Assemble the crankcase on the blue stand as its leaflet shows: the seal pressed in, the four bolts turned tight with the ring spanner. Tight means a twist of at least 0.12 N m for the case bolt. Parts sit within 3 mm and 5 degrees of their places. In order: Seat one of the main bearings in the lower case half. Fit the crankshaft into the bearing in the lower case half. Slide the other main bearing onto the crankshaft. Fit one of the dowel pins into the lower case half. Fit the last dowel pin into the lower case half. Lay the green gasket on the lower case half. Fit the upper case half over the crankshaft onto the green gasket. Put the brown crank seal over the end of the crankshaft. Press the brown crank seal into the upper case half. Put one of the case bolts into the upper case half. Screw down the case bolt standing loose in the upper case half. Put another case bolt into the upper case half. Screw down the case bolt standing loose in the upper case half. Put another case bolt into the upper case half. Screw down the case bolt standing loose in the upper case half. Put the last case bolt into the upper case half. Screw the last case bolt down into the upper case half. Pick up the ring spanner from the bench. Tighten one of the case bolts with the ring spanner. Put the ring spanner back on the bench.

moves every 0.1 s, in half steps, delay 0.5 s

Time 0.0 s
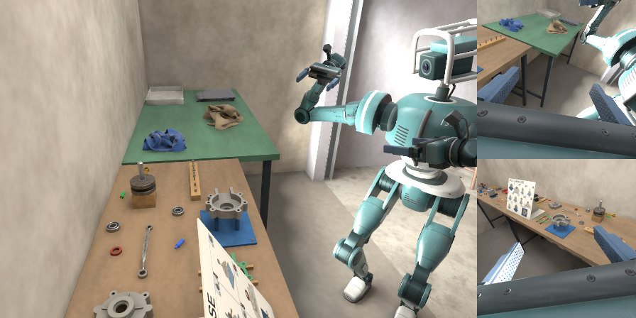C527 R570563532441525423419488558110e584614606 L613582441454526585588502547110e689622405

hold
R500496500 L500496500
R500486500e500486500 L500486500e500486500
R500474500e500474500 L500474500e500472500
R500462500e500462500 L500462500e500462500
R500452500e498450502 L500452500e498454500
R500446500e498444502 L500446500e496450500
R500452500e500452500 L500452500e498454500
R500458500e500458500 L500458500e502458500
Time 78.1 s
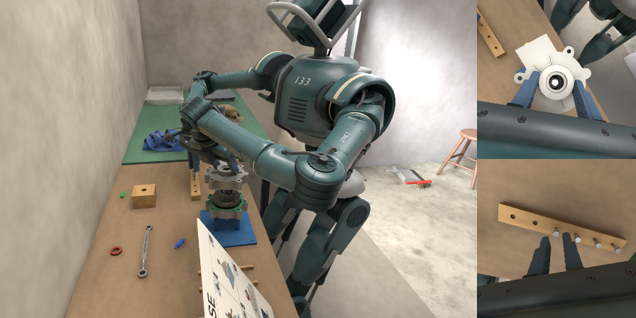C527 R463635496500600500436500577020e468571570 L496602436529586543583500445052e537568365

hold
L500498500
hold
hold
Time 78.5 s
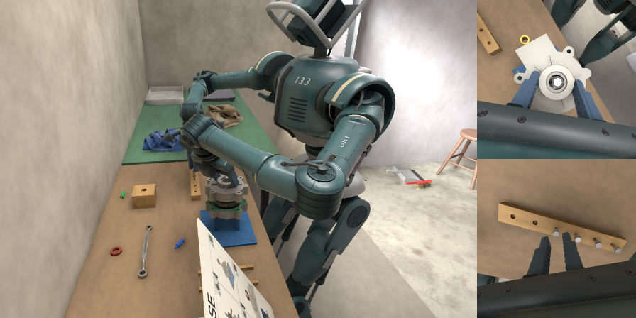C527 R463635496500600500436500577020e468571570 L496611436529586543583500445052e538573365

L498500499
L497502501
hold
L500502500502498501500
hold
L501502498
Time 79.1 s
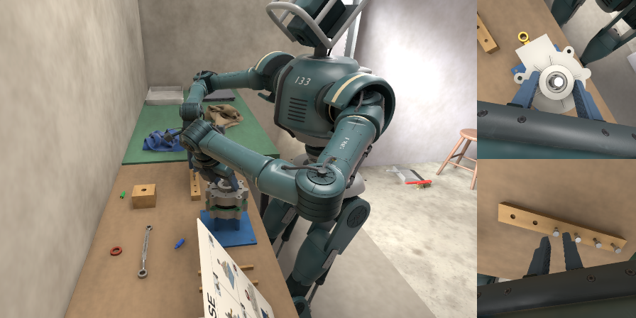C527 R463635496500600500436500577020e468571570 L496613436529586543583500445052e539574365

L500500500
L499502502
hold
L501502498
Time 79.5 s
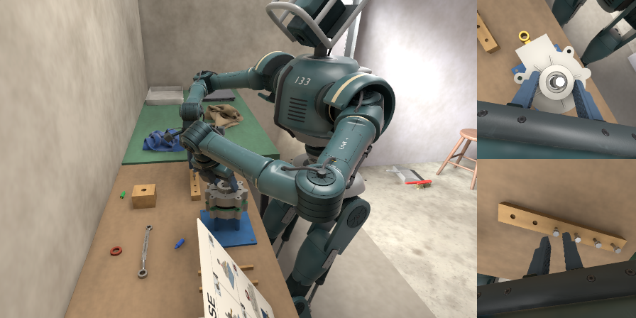C527 R463635496500600500436500577020e468571570 L495614436528586544584501445052e539574366

L501502498
L501504498
L500504500
L500504500500500500500
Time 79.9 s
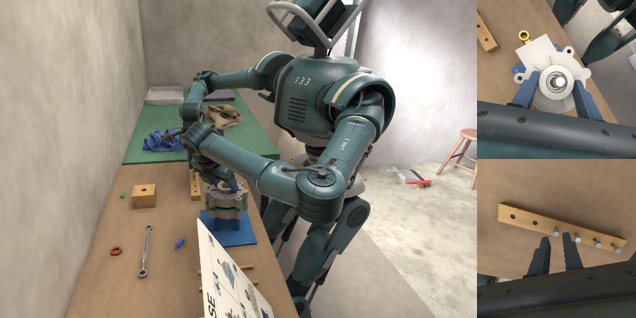C527 R463635496500600500436500577020e468571570 L495615436528585544584501445052e539575365

hold
hold
hold
L503502499
L502502501
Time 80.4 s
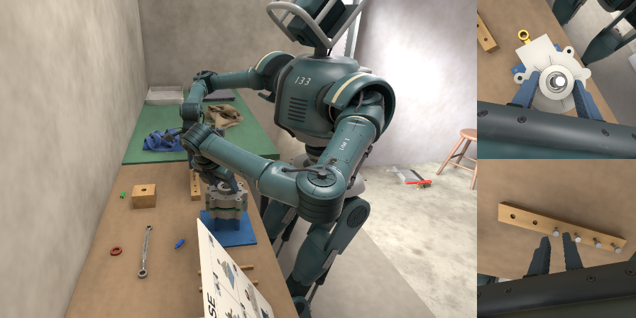C527 R464635496500600500436500577020e468571570 L495615436528585544584500445052e539575366

L502502501500498500500
L499502502500500500500
L499502502500502500500
L497502501
L498498499502500501500
L498498499502498501500
hold
L499498497
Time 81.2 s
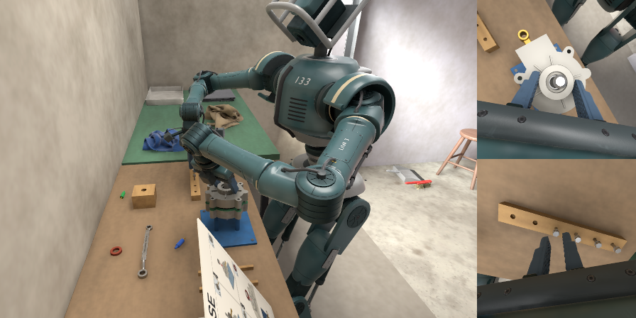C527 R463635496500600500436500577020e468571570 L495615436529585543583500445052e539575366

L501498498499502502500
hold
L500500500500500500500
hold
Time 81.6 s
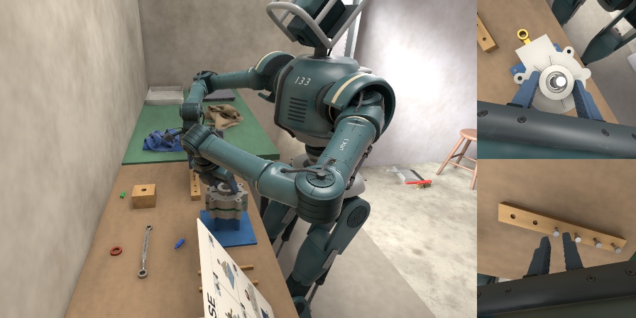C527 R463635496500600500436500577020e468571570 L495616436529585544583500445052e539575366

hold
hold
L500500500
L500502500
L500504500
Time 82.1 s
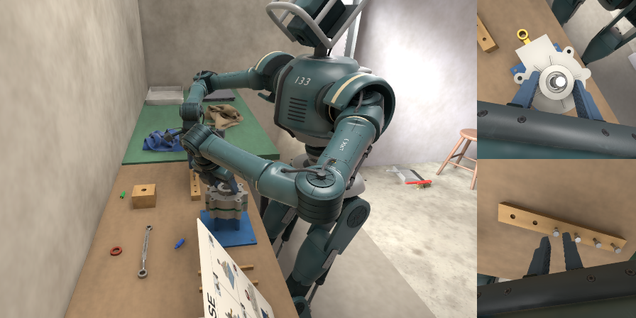C527 R463635496500600500436500577020e468571570 L495616436529586543583500445052e539575366

hold
L500502500
hold
L500502500
hold
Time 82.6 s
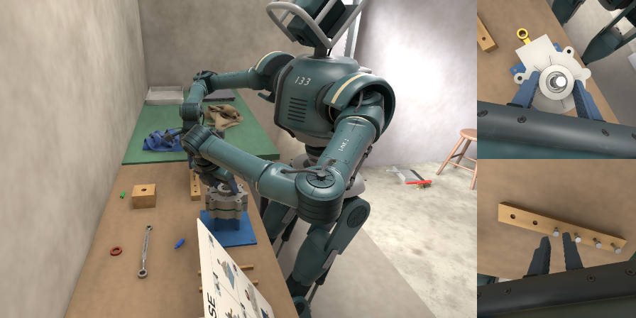C527 R463635496500600500436500577020e468571570 L495617436529585543583500445052e539576366

hold
L500500500
L500502500500500500510
hold
